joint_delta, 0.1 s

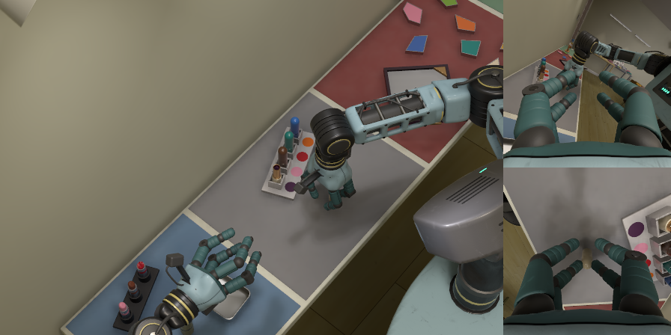R joints 66 47 -78 109 73 -90 65, 438 -170 827, 0 0 -100, 100 -9 0, 20, tips 19 -18 131, 19 18 131, -19 13 130, -19 -14 130. L joints 9 31 -4 111 -62 76 -125, 419 98 1013, 0 -100 0, -87 0 50, 32, tips 19 24 131, 19 -24 131, -19 -24 131, -19 24 131. Torso joints 650. Base. Camera -62 527 2288, 38 -37 -85, -74 -67 -4

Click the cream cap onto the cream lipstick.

R505498504499505494500499t500500500i500499500m500485493r500515493 L500500500500500500500501i500500500m500500500r500499500 B500500500
